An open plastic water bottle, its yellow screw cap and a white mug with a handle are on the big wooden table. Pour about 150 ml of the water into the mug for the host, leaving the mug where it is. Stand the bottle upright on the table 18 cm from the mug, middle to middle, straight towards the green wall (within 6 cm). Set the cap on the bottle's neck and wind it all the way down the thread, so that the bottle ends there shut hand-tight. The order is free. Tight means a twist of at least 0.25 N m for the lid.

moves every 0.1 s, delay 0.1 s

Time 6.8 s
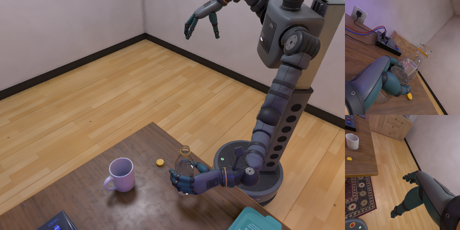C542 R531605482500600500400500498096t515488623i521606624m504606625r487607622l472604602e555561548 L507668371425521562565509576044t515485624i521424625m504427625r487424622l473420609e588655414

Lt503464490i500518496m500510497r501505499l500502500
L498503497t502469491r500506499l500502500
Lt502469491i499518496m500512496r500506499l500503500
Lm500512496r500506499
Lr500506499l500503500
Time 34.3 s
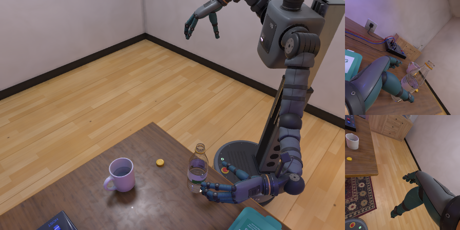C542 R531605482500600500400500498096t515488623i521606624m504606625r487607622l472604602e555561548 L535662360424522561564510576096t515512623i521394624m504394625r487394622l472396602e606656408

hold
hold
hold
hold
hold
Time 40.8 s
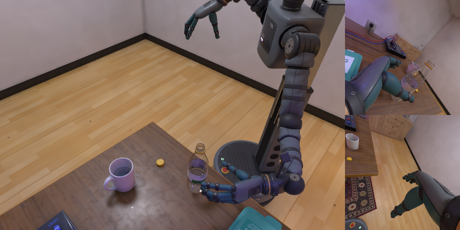C542 R531605482500600500400500498096t515488623i521606624m504606625r487607622l472604602e555561548 L535662360424522561564510576096t515512623i521394624m504394625r487394622l472396602e606656408

hold
hold
hold
hold
hold
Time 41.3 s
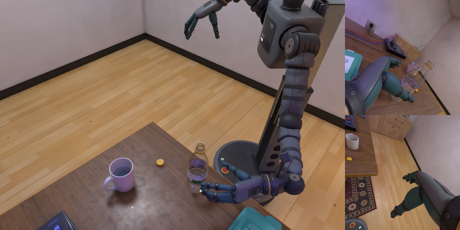C542 R531605482500600500400500498096t515488623i521606624m504606625r487607622l472604602e555561548 L535662360424522561564510576096t515512623i521394624m504394625r487394622l472396602e606656408

hold
hold
hold
hold
hold
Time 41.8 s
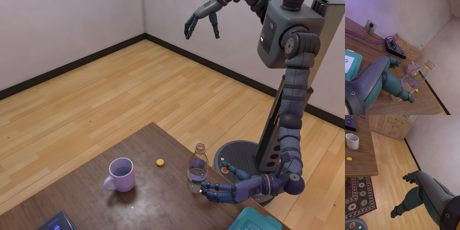C542 R531605482500600500400500498096t515488623i521606624m504606625r487607622l472604602e555561548 L535662360424522561564510576096t515512623i521394624m504394626r487394622l472396602e606656408

hold
hold
hold
hold
hold
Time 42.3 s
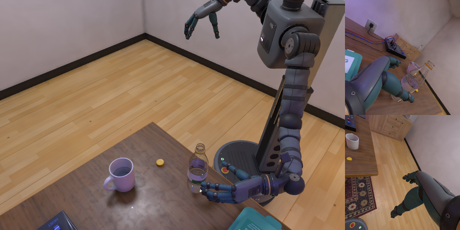C542 R531605482500600500400500498096t515488623i521606624m504606625r487607622l472604602e555561548 L535662360424522561564510576096t515512623i521394624m504394626r487394622l472396602e606656408

hold
hold
hold
hold
hold
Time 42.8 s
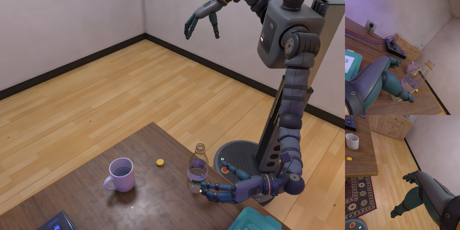C542 R531605482500600500400500498096t515488623i521606624m504606625r487607622l472604602e555561548 L535662360424522561564510576096t515512623i521394624m504394626r487394622l472396602e606656408

hold
hold
hold
hold
hold
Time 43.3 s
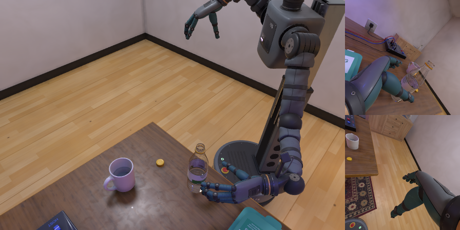C542 R531605482500600500400500498096t515488623i521606624m504606625r487607622l472604602e555561548 L535662360424522561564510576096t515512623i521394624m504394626r487394622l472396602e606656408

hold
hold
hold
hold
hold
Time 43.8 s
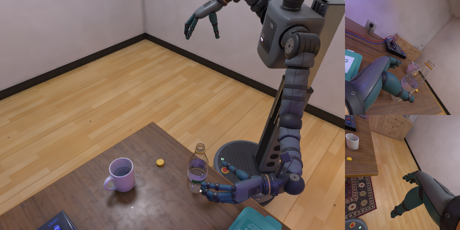C542 R531605482500600500400500498096t515488623i521606624m504606625r487607622l472604602e555561548 L535662360424522561564510576096t515512623i521394624m504394625r487394622l472396602e606656408

hold
hold
hold
hold
hold
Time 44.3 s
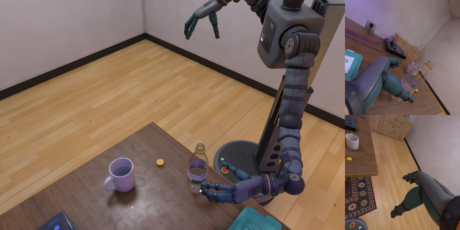C542 R531605482500600500400500498096t515488623i521606624m504606625r487607622l472604602e555561548 L535662360424522561564510576096t515512623i521394624m504394625r487394622l472396602e606656408

hold
hold
hold
hold
hold
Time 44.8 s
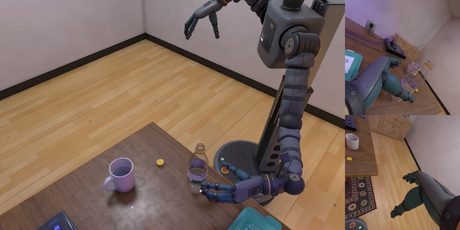C542 R531605482500600500400500498096t515488623i521606624m504606625r487607622l472604602e555561548 L535662360424522561564510576096t515512623i521394624m504394625r487394622l472396602e606656408

hold
hold
hold
hold
hold
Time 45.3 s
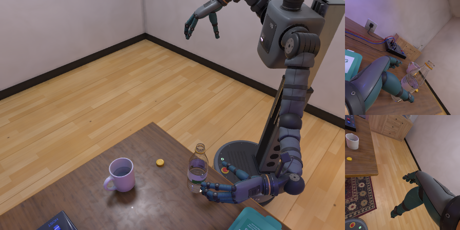C542 R531605482500600500400500498096t515488623i521606624m504606625r487607622l472604602e555561548 L535662360424522561564510576096t515512623i521394624m504394625r487394622l472396602e606656408

hold
hold
hold
hold
hold
